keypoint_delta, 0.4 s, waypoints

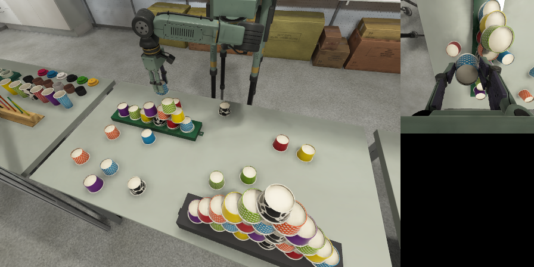R -199 504 675, 1 100 0, -34 1 -94, 50. Base. Camera 1517, -5 78 62, 100 7 0

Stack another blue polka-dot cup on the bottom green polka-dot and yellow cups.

R398521495496501495499500504 B500500500
